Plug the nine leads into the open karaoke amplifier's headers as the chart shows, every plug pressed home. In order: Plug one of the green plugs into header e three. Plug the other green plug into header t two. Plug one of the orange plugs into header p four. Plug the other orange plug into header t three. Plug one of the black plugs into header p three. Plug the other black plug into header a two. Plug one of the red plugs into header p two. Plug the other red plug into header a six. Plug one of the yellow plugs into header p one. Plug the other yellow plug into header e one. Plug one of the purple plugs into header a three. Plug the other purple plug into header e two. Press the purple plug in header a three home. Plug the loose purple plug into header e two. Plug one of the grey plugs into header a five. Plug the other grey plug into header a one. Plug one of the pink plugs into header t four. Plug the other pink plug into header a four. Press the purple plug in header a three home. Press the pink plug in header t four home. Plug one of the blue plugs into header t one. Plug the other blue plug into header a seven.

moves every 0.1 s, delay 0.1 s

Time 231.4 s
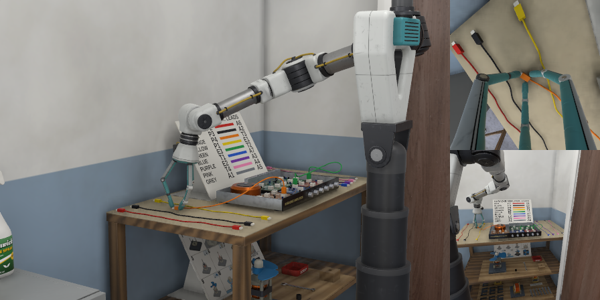C509 R465630773483598499598517499023t500482700i516509699m485509700e564525781

hold
hold
R501500499501501499500
R500500499501501497500
R500500499501500496500
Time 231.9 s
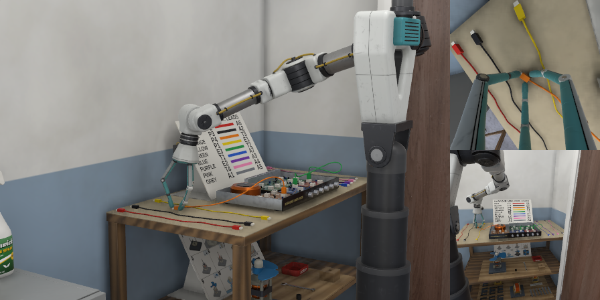C509 R465631773483598500598517499023t500482700i516509699m485509700e564526781

R500500499500500496500
hold
hold
hold
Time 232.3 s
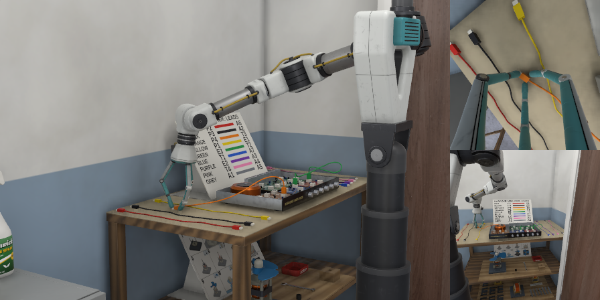C509 R465631773487599500599513499024t500482700i516509699m484509700e561526778

hold
Rt500506500i496498500m505498500
hold
Rt500501500i496498500m505497500
Rt500504498i498499499m502498499
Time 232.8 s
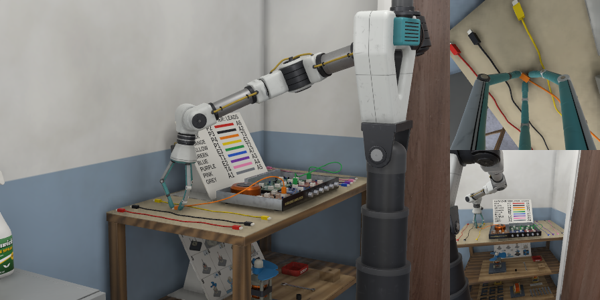C509 R465631773487599500599513498018t500483700i513508699m488507700e561526778

Rt500506498i496497498m505497498
Ri496498498
Ri496498499
hold
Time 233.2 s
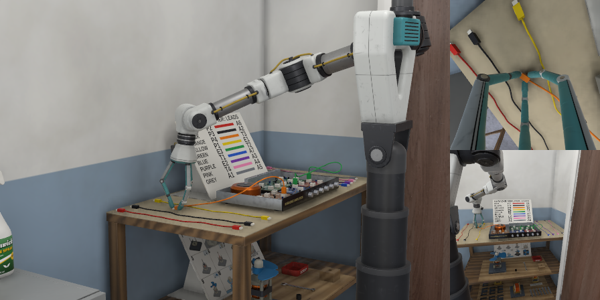C509 R465631773487599500599513498017t500484700i512507699m488506699e561526778

hold
Rt500503499i498499499m502499499
Rt500499500i500500499m500499500
Ri501501500m499501500
Rt500499500i501501500m499501500
R500500499500500498500
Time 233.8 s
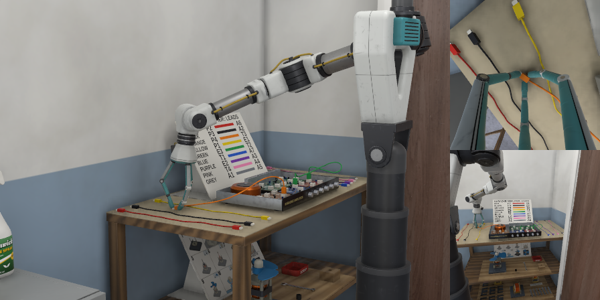C509 R465631773487599500599513498018t500482700i513507699m488506699e561526778

R500500499500500496500
R499500498500500495500
Rm500501500
hold
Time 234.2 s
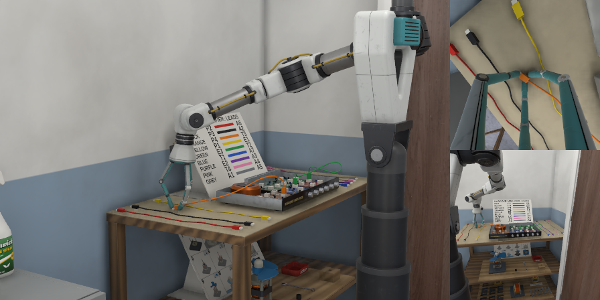C509 R465631773490599499599510498020t500481700i514508699m487507699e559526776

hold
hold
Rt500503500i499500501m502499500
Rt500505500i497498501m503499500
Rt500501500
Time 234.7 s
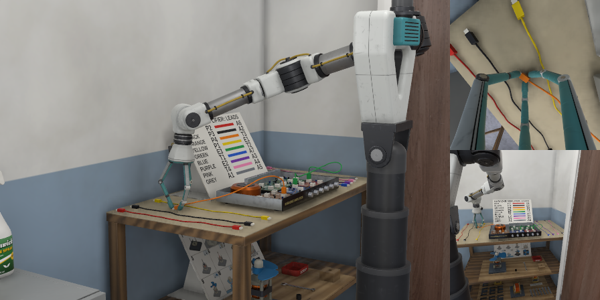C509 R465631773491600499600509498019t500482700i513508699m487507699e558526774

Rt500503498i496498498m504498498
Rt500504498i495497497m505497498
Rt500506499i494497498m505497498
hold
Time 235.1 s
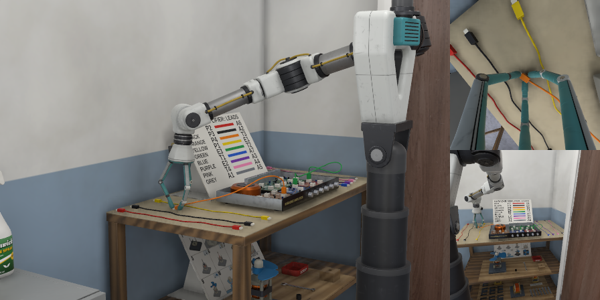C509 R465631773491600500600509498017t500483699i513507699m489506699e558526774

hold
hold
R502497498i493497497m506497498
R502495498t500506498i492496497m507496498e499495501
R502491498
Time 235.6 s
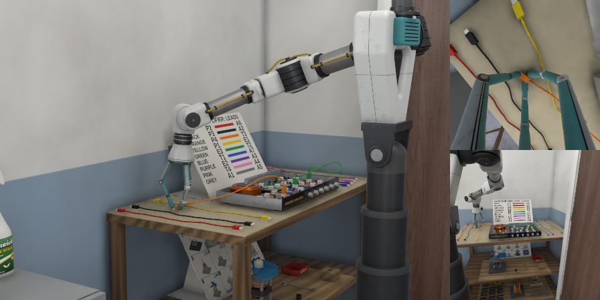C509 R465631773491600500600509498016t500484699i512507699m489506699e558526774

R501487498m508496497
R500483499t500503499m509497497
R501483499t500502500i492497498m510498497
R501487499
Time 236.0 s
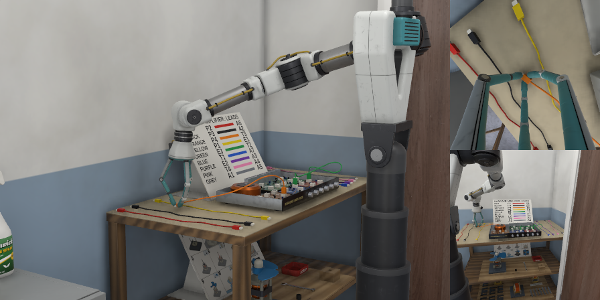C509 R465628773491600500600509499013t500487698i512506699m489505699e559523776

Ri491498497
Rm509499497
hold
Ri492499497
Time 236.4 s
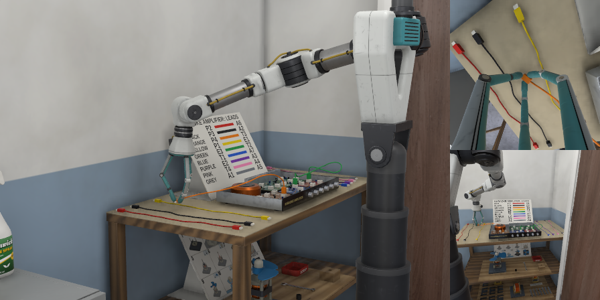C509 R466625773491600499600509498013t500487699i512506699m489505699e559522777

Rt500501499
R500502498i491499497
R500508499
R500513499
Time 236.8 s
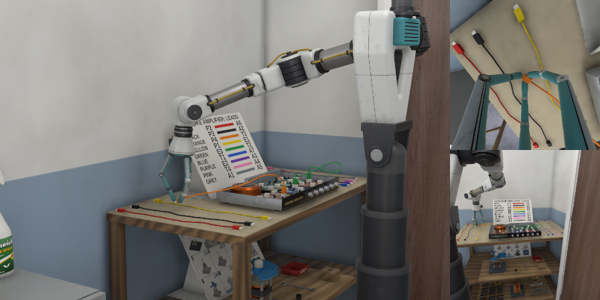C509 R465625773491600499600509498013t500487698i512506699m489506699e559522777

R500514499
R501511499m509499497
R501506498t500500501
Rt500500501i495499499m505500499
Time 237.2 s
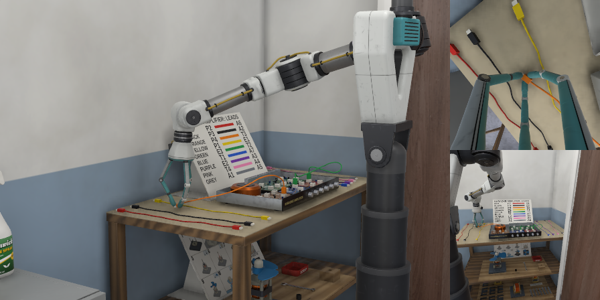C509 R465630773492600499600508498013t500487698i512507699m489506699e558525775

Rt500500499i500500501m500499500
R502499499501500503500t500500499i501500500m499500500
R505499499501501508500t500498500i501501500m499501500
R509498499500501511500t500497500i501501499m499502500
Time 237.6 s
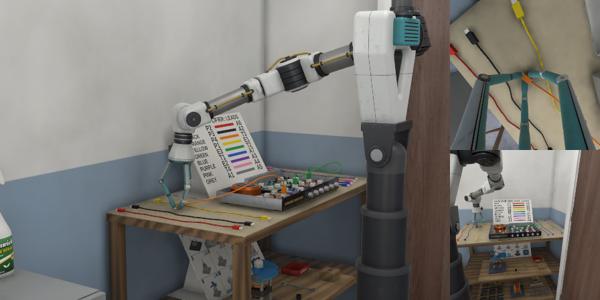C509 R465630773491600500600509498015t500487698i513507700m488505699e559525775

R510498499i501501500m499501500
R509499499t500499500
R504501498i501501500m497501500
Rt500498501i501501500m497502500
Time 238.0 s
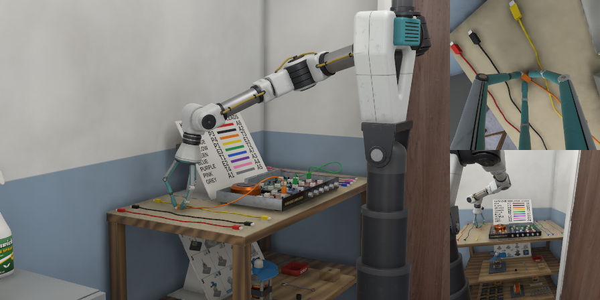C509 R467630773482598500598518498019t500484698i514508699m487507699e566525784

Ri502501500
Rt500498501
hold
hold
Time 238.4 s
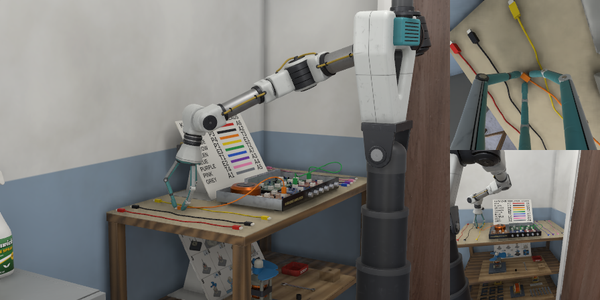C509 R467631773481598500598519498023t500482699i516509699m484509699e566525784

hold
hold
hold
hold
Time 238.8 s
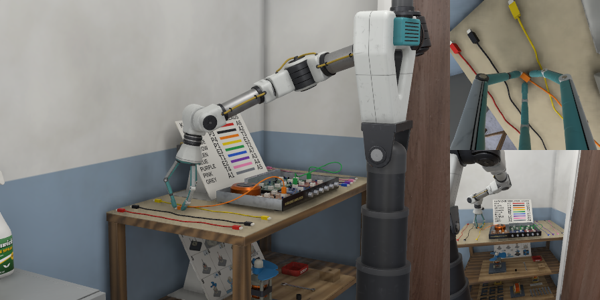C509 R467631773481598500598519498024t500482699i516509699m484509699e566525784

R502500499500502500500
R503500500500504499500
hold
hold
Rm500501500
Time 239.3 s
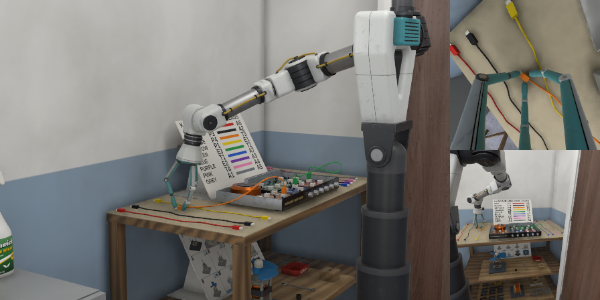C509 R468631773482598500598518495024t500481699i516508699m484508699e566525784

hold
Rt500505500i496499501m504499500
hold
Rt500501500m504498500
Rt500501500i498500500m500499500
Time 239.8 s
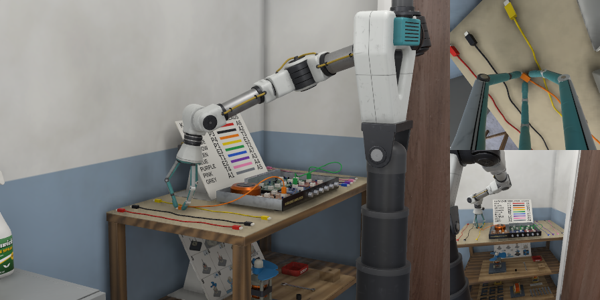C509 R468631774482598500598518494019t500485700i514508700m487508699e566525784

Rt500505499i494497498m504497499
hold
Rt500505498
Rm504499499
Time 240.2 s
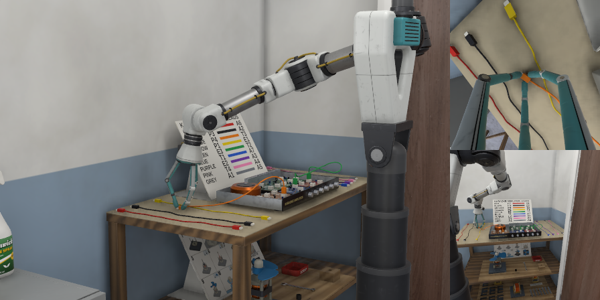C509 R468631774482598500598518494015t500485700i513507699m489506699e566525784

hold
Rt500504499
hold
hold
R501497498t500508498i490495497m508496497e499496500
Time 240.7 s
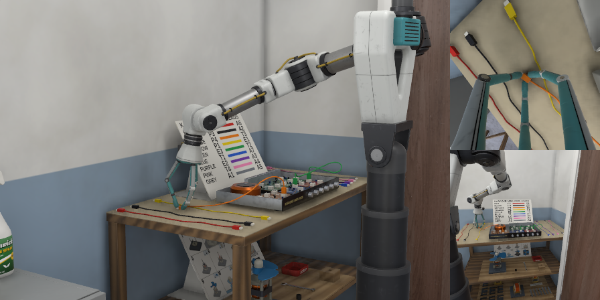C509 R468631774482598500598518494015t500486699i513507699m489506699e566525784

R501494498t500510498i488493496m510494496
R501490498m511494496
R501486498t500507498
R501485498i488496496
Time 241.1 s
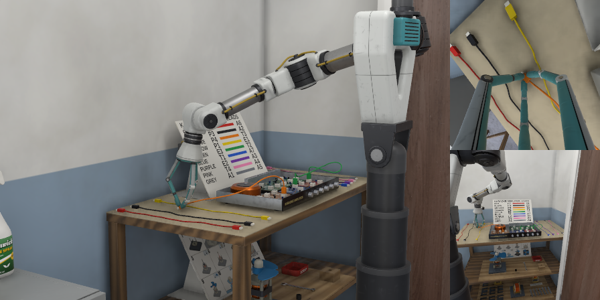C509 R468629773482598500598518494008t500493698i511504699m489504699e566524784

R501484498m512497496
R501488499i487497495
hold
hold
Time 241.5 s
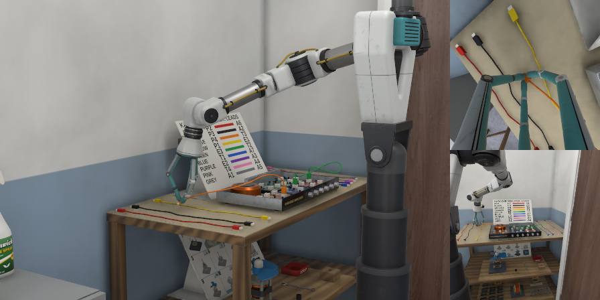C509 R468625773482598500598518494008t500493697i511504699m489504699e567521786

Rm513498495
Ri487498495
hold
Rm513498496
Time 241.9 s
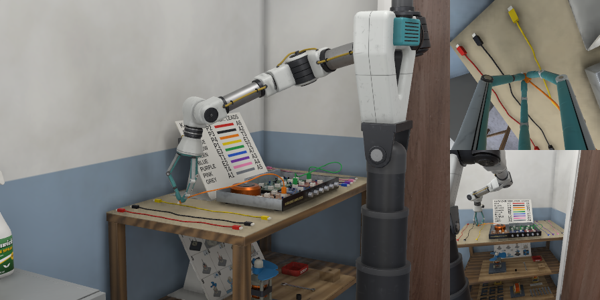C509 R468625773482598500598518494008t500493697i511505699m489504698e567521786

hold
R500492499500501499500t500501500i487498496
R500481500500501497500
R507472502501503499500
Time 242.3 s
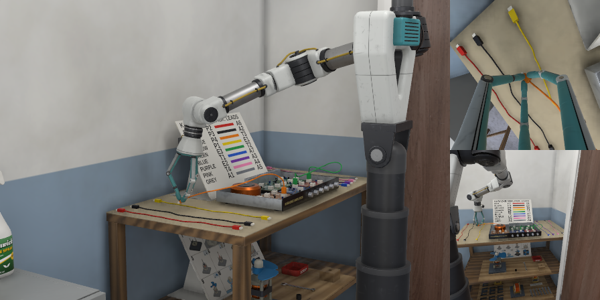C509 R468624773483599500598517494008t500493697i511505699m489504699e567521786

R520470504503506503500m514498495
R534475507505511509500i486497495
R544483508506514513500
R547490508506515515500i487498496m513499496
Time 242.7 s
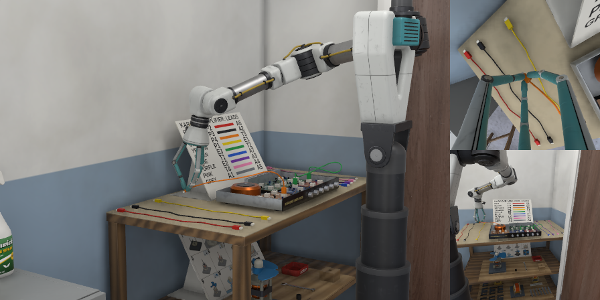C509 R474615776479598505597522487008t500493697i511505699m489504698e572516793

R547495507505516517500t500500499
R547499506505516517500
R547500506505516518500i486498495
R548500507504515519500t500500501m514499496
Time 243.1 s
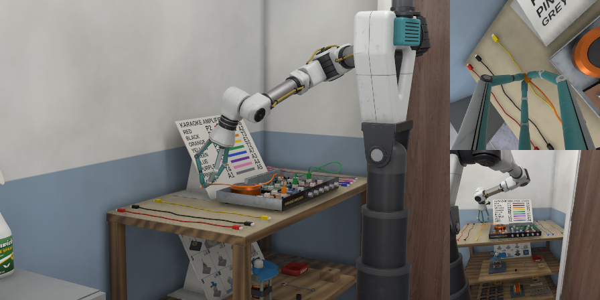C509 R489614779463591517587540472008t500493697i511505699m489505699e591518804

R549501508504515519500
R547503508503513517500i487498496
R543506507502510514500
R531511505501506509500t500499500
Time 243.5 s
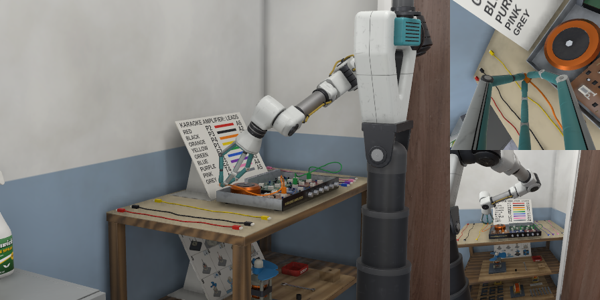C509 R503614783450582528572558461008t500493698i511506699m489505699e610526809

R518515503i486498495m514498495e521509501
R507514500e508506499
R502509499e504502500
Rm514499495e502501500
